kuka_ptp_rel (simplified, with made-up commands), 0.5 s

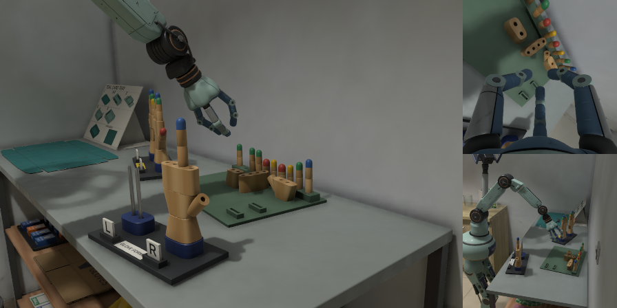R joints 0 30 97 -23 16 87, 656 -30 199, 55 -11 -83, 28 -91 31, 30, tips 0 -23 146, 20 11 146, -20 12 146. Torso joints 313. Base. Camera 24 -882 372, 59 78 -22, 79 -61 -3

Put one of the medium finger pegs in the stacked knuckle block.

PTP_REL {A1 -8.03, A2 15.38, A3 -20.37, A4 -17.53, A5 7.09, A6 26.46}
GRIP(30.3)
